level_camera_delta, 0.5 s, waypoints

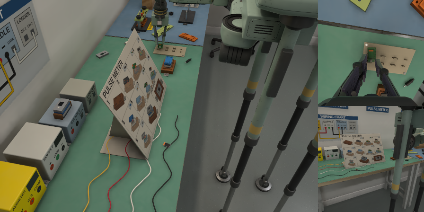R 11 734 1307, 0 100 0, 100 0 -6, 21. Base. Camera 1550, 1 68 73, 100 -1 0

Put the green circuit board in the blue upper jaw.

R500521500500499500494 B500500500
